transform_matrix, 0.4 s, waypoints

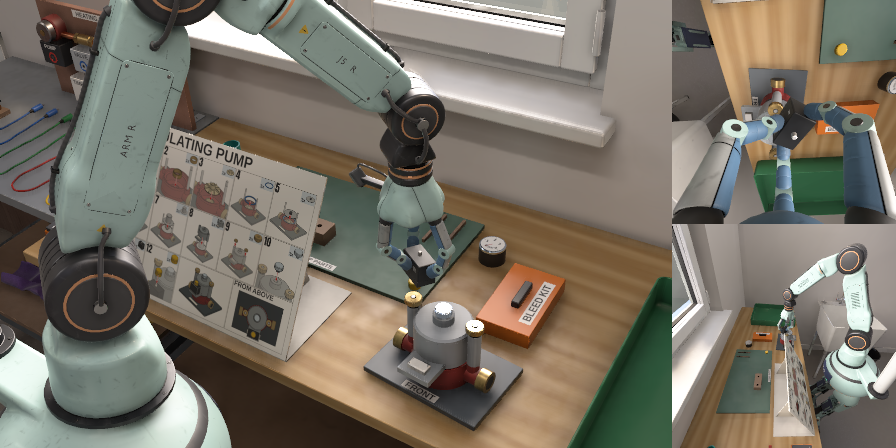R 343 -224 186, 1 1 -100, 85 -53 1, 35, tips 0 -8 144, 30 17 146, -30 16 146. Base. Camera -443 -704 936, 63 50 -59, 57 -82 -7
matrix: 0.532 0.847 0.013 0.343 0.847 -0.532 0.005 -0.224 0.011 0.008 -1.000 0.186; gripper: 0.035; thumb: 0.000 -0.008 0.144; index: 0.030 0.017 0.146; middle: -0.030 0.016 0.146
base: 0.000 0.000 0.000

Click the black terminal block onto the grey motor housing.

matrix: 0.145 0.989 0.003 0.263 0.989 -0.145 0.006 -0.274 0.006 0.002 -1.000 0.180; gripper: 0.020; thumb: 0.000 0.006 0.136; index: 0.001 0.005 0.133; middle: -0.001 0.003 0.133
